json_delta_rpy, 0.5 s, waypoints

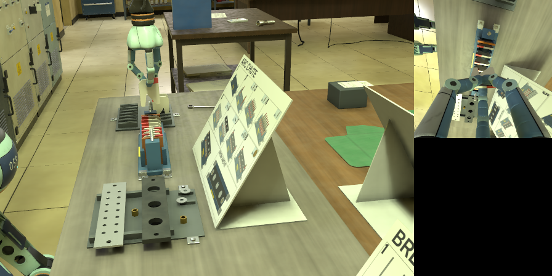R 453 18 204, 0 0 -100, 95 -32 0, 1, tips 0 -8 145, 6 1 145, -10 5 146. Base. Camera 448 -1238 530, 12 92 -37, 99 -14 -3

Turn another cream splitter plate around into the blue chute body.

{"arm": {"position": {"x": -2.2, "y": -20.6, "z": -38.1}, "rotation": {"roll": -0.3, "pitch": 0.1, "yaw": -11.2}, "grip": 0.08, "thumb": {"thumb_x": 0.0, "thumb_y": 15.4, "thumb_z": -9.2}, "index": {"index_x": -21.0, "index_y": -6.0, "index_z": -14.0}, "middle": {"middle_x": 24.1, "middle_y": -14.9, "middle_z": -18.0}}, "base": {"forward": -0.1, "left": 0.0, "turn_left": 0.0}}
